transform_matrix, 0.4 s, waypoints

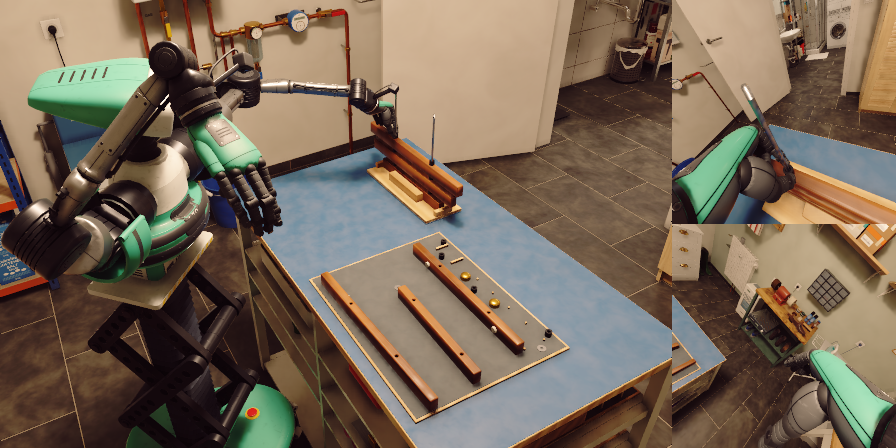R 431 -321 594, 0 0 -100, 88 -48 0, 96, tips 15 -12 123, 21 106 124, 4 106 125, -13 107 122, -28 104 102. L 413 738 170, 37 0 -93, -1 -100 -1, 3, tips 15 -34 124, 16 -60 126, 6 -44 65, -10 -41 58, -22 -42 52. Base. Camera 797 -997 1096, -26 77 -58, 95 29 -5
right matrix: 0.480 0.877 -0.002 0.431 0.877 -0.480 0.003 -0.321 0.002 -0.003 -1.000 0.594; gripper: 0.096; thumb: 0.015 -0.012 0.123; index: 0.021 0.106 0.124; middle: 0.004 0.106 0.125; ring: -0.013 0.107 0.122; little: -0.028 0.104 0.102
left matrix: 0.928 -0.012 0.372 0.413 -0.013 -1.000 0.002 0.738 0.372 -0.006 -0.928 0.170; gripper: 0.003; thumb: 0.015 -0.034 0.124; index: 0.016 -0.060 0.126; middle: 0.006 -0.044 0.065; ring: -0.010 -0.041 0.058; little: -0.022 -0.042 0.052
base: 0.000 0.000 0.000

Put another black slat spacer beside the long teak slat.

left gripper: 0.005; thumb: 0.015 -0.033 0.124; index: 0.015 -0.062 0.126
